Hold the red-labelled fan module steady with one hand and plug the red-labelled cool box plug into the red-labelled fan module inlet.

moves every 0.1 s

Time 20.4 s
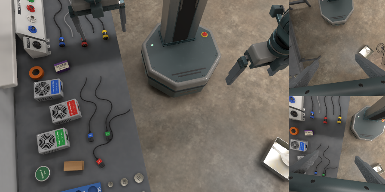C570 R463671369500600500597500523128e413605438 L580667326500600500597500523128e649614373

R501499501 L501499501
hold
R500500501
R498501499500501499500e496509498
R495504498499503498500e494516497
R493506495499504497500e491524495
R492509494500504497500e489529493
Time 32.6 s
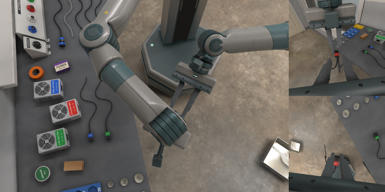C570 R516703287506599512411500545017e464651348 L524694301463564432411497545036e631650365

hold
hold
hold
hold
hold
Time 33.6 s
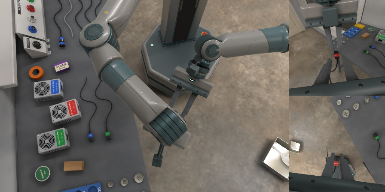C570 R516703287506599512411500545017e464651348 L522697298464564432410497544036e629652365

L490518481499500498500
L492515485
L495511490499500499500
L498505495
hold
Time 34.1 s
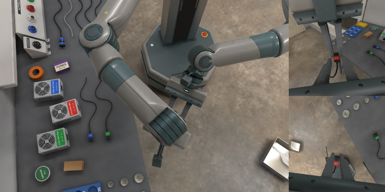C570 R516703287506599512411500545017e464651348 L519703292466564431410500544036e623655365

hold
L501499501500500500464
hold
hold
hold
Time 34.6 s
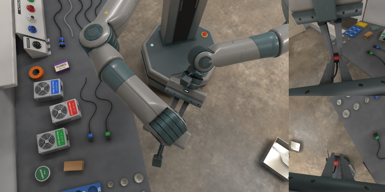C570 R516703287506599512411500545017e464651348 L519703292466564431410500544017e622655365

hold
hold
hold
hold
R500498501500500500521
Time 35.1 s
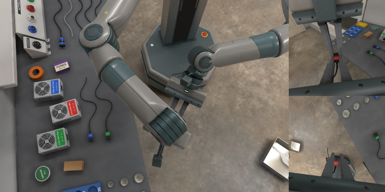C570 R516703287506599512411500545017e464651348 L519703292466564431410500544017e623655365

hold
hold
R501499502 L500498502
R499495497
R495487489
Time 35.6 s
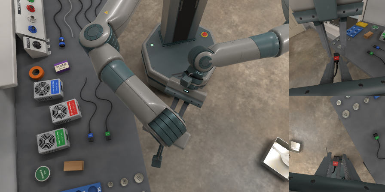C570 R516702286506599512411500545038e465651348 L519703292466564431410500544017e623655365

R487481482499497500500
R480479480499494499500
R470485488498486499540 L500499502
R461495501497477498540 L499499503500501500500
R452505513496469498540 L497498507500503500500
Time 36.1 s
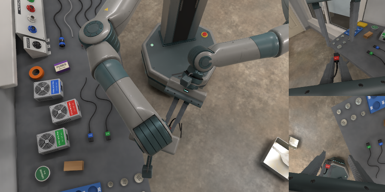C570 R505697281506599511404503529090e465647348 L519703292465564431410500545017e622655365

R445510521496463497514 L494497512499506500500
R443513524496460497500 L490496519499510501500
R442514525496459496500 L487496524499513501500
R442514525496458497500 L484496528498516501500e512499500
R441514526496458497500 L483496530498517501500
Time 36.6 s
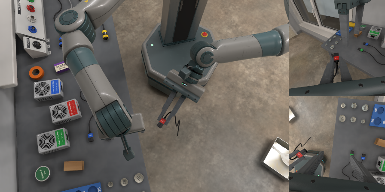C570 R481703290505600508404507473092e445651360 L513702300455563436419500558017e626655365

R441514526496458497500 L482496531497517502500
R440514526496458497500 L482496532498517502500
R441514526496458498500 L482496532497517502500
R441513525496458498500 L483495531497517502500
R441513525497458499500 L483495531497517503500e506500500
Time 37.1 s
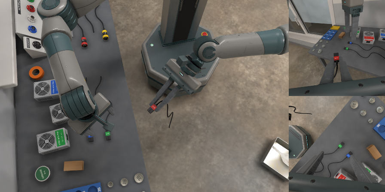C570 R457710300505600505436507423092e429653375 L506701312439559447434501576017e630656365

R441513525497458499500 L483495531496517503500e505499500
R441514525497458499500 L483495532496517503500
R441514526496458499500 L483495532495516503500
R440514526496458499500 L483495532495516504500
R441514526496458500500 L483495532495516504500
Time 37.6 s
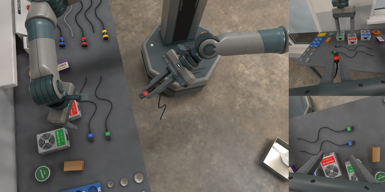C570 R432716309504600502490503400092e418654391 L498699324426553459453504588017e632656365

R445512523497461500500 L485495530496515504500
R452511521497466500500 L487495526496513504500e500497500
R463508516498474500500 L491496520497510503500e500497500
R477505511499483501500 L494497514498507502500e499497500
R488501506499491501500 Le499499500
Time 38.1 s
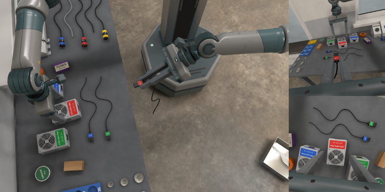C570 R415720316504600501530500405092e413652401 L494698333418548468467507594017e633657365

R496499503 L499499504
hold
hold
R500499501500500500500 L500498502499500500500
hold
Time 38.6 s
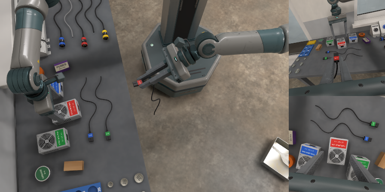C570 R414720316503600501532499405092e413652402 L493698333418548469468507595017e633657365

L501499502
L501499501
hold
hold
R501503501
R501509501
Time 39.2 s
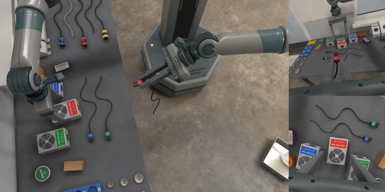C570 R414721316503600501532499405092e413652401 L493698333418548469468507594017e633657365

R501520501
R501529501501499500500
R501535501
R501535501
R501527500
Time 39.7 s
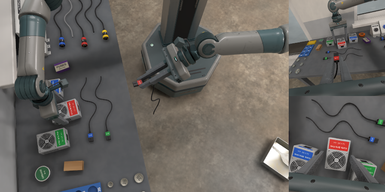C570 R415732316504600502533501406092e413655400 L493698333418548469468507594017e633657365

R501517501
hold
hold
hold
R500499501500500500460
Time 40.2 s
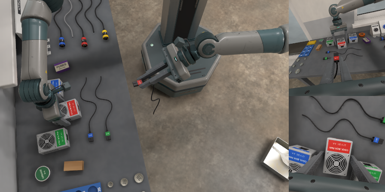C570 R415737316504600502533500406092e414656399 L493698333418548469468507594017e633657365

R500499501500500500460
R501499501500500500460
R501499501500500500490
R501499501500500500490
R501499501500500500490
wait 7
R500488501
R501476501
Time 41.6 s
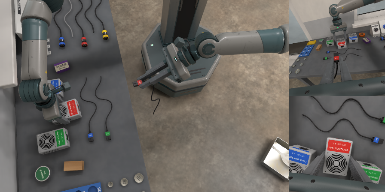C570 R415737316504600502533501406074e414656399 L493698333418548469468507594017e633657365

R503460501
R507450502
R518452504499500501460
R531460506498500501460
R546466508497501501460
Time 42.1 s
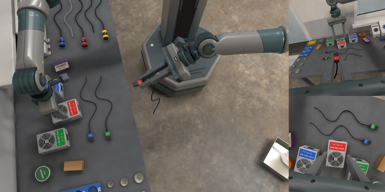C570 R419720316503600501533500406052e413653401 L493698333418548469468507594017e633657365

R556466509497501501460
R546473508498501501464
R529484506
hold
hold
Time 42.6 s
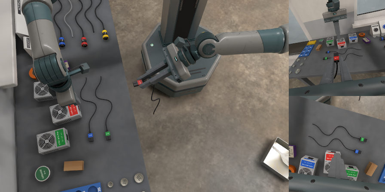C570 R434711319501600498532497405000e412651403 L494698333418548469468507594017e633657365

hold
hold
R495501500500500500540
R486504499500500500540
R470511496501499499540
